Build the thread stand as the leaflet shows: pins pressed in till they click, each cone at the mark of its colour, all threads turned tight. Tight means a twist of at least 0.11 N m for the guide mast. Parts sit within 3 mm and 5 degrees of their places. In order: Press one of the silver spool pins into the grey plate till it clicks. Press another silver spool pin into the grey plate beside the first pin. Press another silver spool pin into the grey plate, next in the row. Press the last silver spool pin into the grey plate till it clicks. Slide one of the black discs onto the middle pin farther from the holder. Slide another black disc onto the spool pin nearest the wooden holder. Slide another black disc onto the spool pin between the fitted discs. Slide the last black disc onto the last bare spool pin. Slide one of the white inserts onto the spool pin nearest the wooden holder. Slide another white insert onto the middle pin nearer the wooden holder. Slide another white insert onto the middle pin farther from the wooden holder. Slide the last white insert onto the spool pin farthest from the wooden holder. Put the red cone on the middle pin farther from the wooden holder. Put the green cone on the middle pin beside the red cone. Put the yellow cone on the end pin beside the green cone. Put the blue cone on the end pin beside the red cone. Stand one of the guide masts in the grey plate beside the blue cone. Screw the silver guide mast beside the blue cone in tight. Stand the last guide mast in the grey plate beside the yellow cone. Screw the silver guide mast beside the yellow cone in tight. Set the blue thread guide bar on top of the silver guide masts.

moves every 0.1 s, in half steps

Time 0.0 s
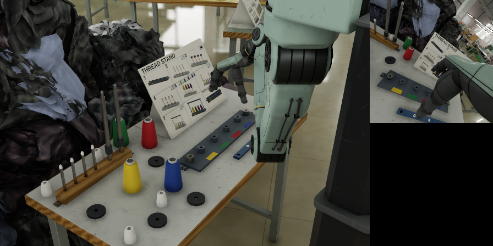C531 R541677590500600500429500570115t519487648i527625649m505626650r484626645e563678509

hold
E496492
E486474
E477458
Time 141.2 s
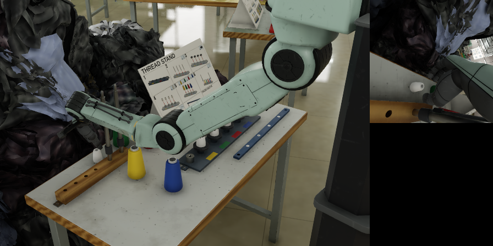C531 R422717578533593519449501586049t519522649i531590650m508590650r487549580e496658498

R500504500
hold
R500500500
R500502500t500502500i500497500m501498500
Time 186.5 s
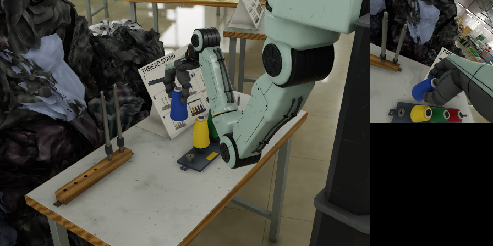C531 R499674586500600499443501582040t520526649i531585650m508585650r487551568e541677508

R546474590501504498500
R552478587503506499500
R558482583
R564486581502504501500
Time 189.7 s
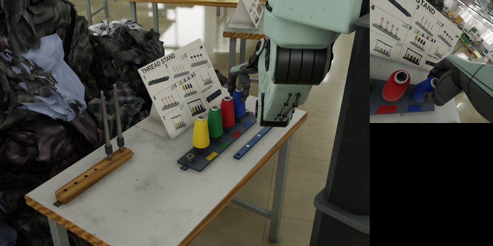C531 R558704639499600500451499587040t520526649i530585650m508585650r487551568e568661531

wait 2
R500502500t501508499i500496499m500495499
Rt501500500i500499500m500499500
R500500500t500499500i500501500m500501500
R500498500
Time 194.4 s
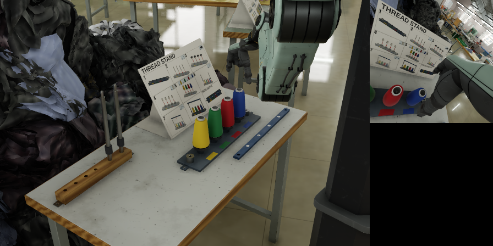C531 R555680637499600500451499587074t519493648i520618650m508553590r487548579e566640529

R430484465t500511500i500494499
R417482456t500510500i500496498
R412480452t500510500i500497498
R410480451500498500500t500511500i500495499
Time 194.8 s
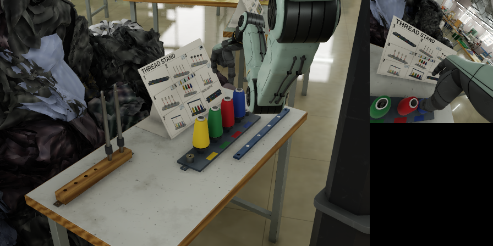C531 R537676628499600501451499587056t519506648i520610650m508553589r487548579e559647522

R409480453t500511500i500493500
R409478453t500511500i500490500
R411476454502500501500t500510500i500490500
R409478453t500509500i500489500
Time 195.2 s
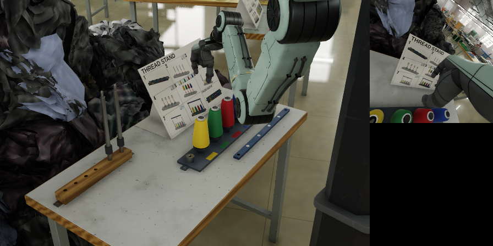C531 R518671618499600502450498587037t519520649i520599650m508553589r487548579e550651516

R409478453499498502500t500508500i500489500
R409476453t500508500i500489500
R411476454t500508500i500489500
R411476454500498500500t500498500i500499500
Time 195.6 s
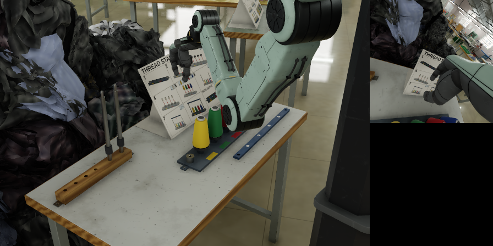C531 R498666607499600502450498587020t519530649i520585650m508553589r487548579e542652512

R411474454502498501500t501504499i501494499m500500499r500500499
R410472451t500501500i500498500m500500501r500500501
R410474451t500503500i500497500r500500501
R411474454i500497501m500500501
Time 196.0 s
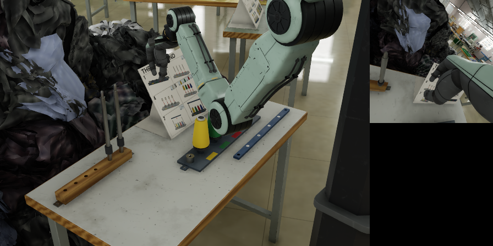C531 R478660597499600503449496586017t520532648i520582650m508552590r487548580e532652508

R411474454t500504499i500495499m500500499r500500499
R411474454501498503500t500500501i499500500m500500499r500500499
R412476452t500501500i500498500
R418478454t500505499i501493499m500500498r500500498
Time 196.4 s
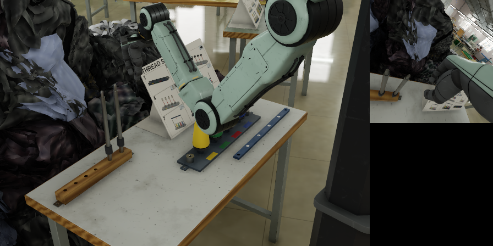C531 R458655586498600504449495586014t520533649i520580650m508552589r487548579e522649506

R426482461t500502500i500499500m500500501r500500501
R443492471t500498500i500502500r500500501
R465500481
R485502491
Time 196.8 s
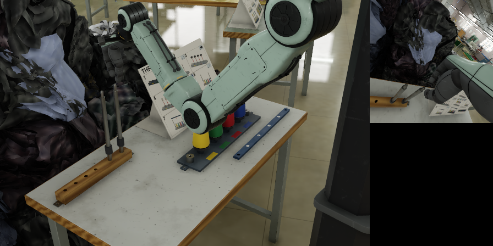C531 R445653579498600504449496586013t520533648i521579650m508552590r487548580e515647504

hold
hold
hold
R499512502
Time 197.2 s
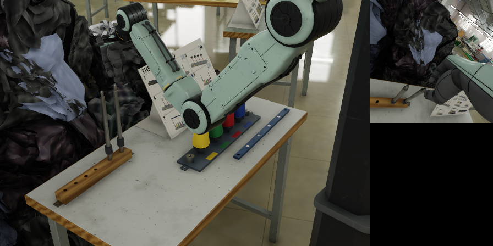C531 R445653579497600504449496586014t520532648i521579650m508553590r487548580e515647504

R499526502
R502540501
R502548501
R500548500
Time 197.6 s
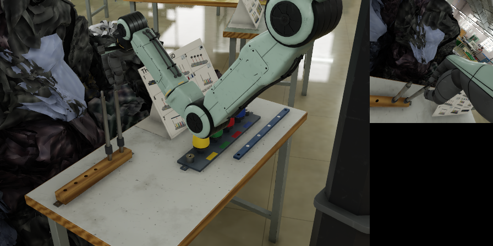C531 R445661579498600503449496586014t520532648i521579650m508553590r487548580e517649501

R500540500
R501528498
R500516500
R500508500
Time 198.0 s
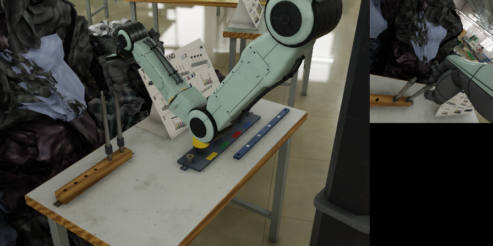C531 R445667579497600504449496586014t520532648i521579650m508553590r487548580e519651500

hold
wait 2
Rt500503500i500498500
Rt500504500i500497500
Ri500497500
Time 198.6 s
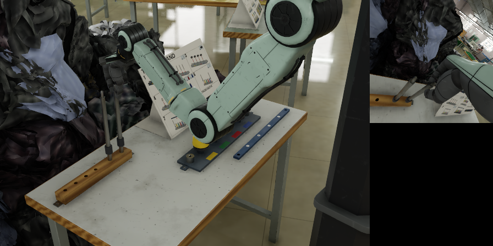C531 R445668579497600504449496586010t520536648i521576650m508552590r487548580e520651499

Rt500503500i500496500
Rt500503500
Ri500496500
Rt500503500i501496500
Rt500503500
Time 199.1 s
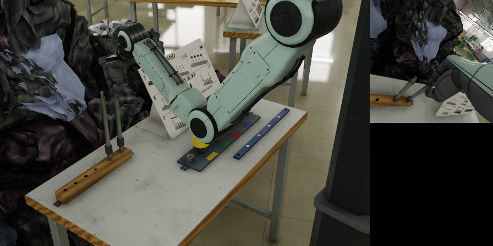C531 R445668579497600504449496586005t520539648i521572650m508552590r487548580e520651499

Rt500499500i500498500
Rt500504499i500496499m500500499r500500499
Rt500510497i501490497m500499496r500500497
Rt501515495i502487495r500500496
R500494500t501514496i502487495m500500496
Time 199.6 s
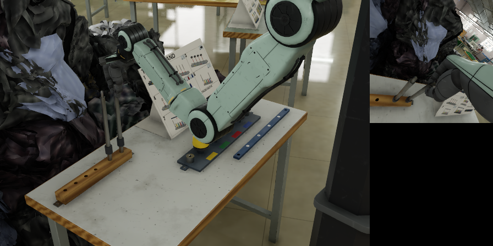C531 R445668579497600504449496586002t519540648i521570650m508552587r487548577e520651499

R501482498t502514496i502486495m500500496r500500497
R502466501m500500496r500500497
R503452504i502487496m500500496r500500497
R511444514m500500496r500501497
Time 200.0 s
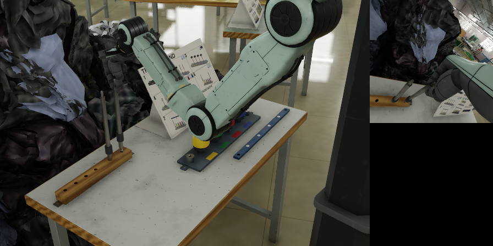C531 R445663580497600504449495586002t519540648i521570650m508552583r487549573e518650501

R526444530500502500500m500500496r500501497
R543452545
R557460558500502500500m500501497r500501497
R565468564
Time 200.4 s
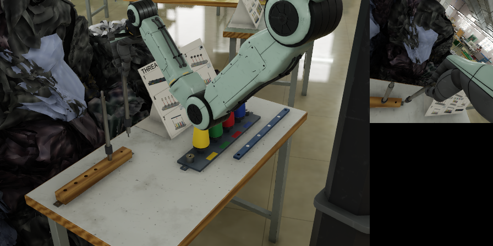C531 R454651589497600504450495586002t519541648i521570650m508553578r487550570e519646509

R569474566498504499500
R571480565m500501499r499502499
R574482564501504498500
R577486563503504499500
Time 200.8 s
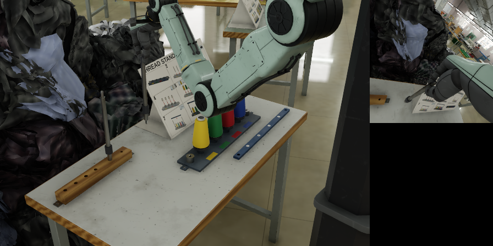C531 R470646603498600503452496588003t519541648i521570650m508554576r486552568e524642518

R577486561502504501500
R578488559500504500500
R578490559500506500500
R579490557
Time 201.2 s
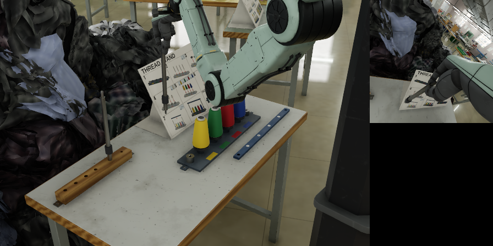C531 R487644617498600504455496589003t519541648i521570650m508554576r486552567e532639526

R582492556500504500500
R583492555502506501500
R583494553503506499500
R583492553501504498500
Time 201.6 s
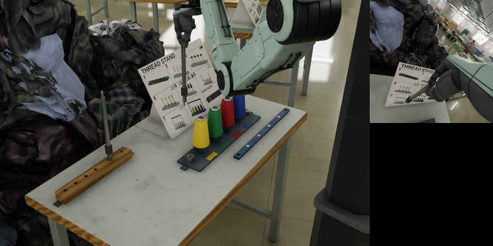C531 R505643629498600504458496591003t519541648i521570650m508554576r486552567e541635532

R584492551500504500500
R585496549500506500500
R586496547
R587496545502504501500
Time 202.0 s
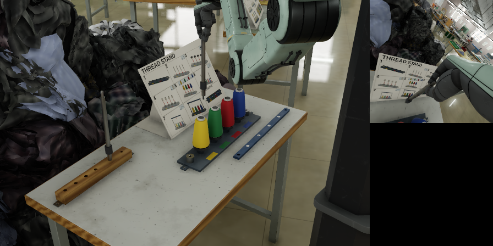C531 R524642640498600503461496592003t519541648i521570650m508554576r486552567e550629539

R588498544502504501500
R589500542503504499500
R589502540501504498500
R589504540500504500500
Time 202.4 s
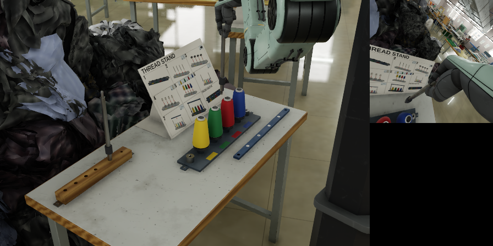C531 R544642650498600503463496593003t519541648i521570650m508554576r486552567e560623544

R590508538502504501500
R590516534503504499500
R587524530501504498500
R575534524
